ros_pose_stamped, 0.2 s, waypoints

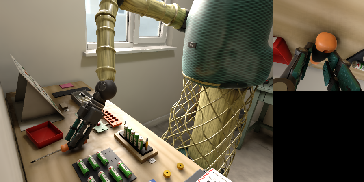R 836 138 40, 60 18 -78, -28 96 1, 32. Base. Camera 873 729 484, -41 -83 -38, -91 42 6
pose: {position: {x: 0.8360, y: 0.1381, z: 0.0402}, orientation: {x: -0.132, y: 0.934, z: 0.051, w: 0.328}}
gripper: {position: 0.0320}
base: {forward: 0.0000, left: 0.0000, turn_left: 0.000}

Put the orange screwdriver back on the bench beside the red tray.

pose: {position: {x: 0.8364, y: 0.1369, z: 0.0394}, orientation: {x: -0.131, y: 0.934, z: 0.051, w: 0.329}}
gripper: {position: 0.0000}
base: {forward: 0.0001, left: 0.0000, turn_left: 0.000}
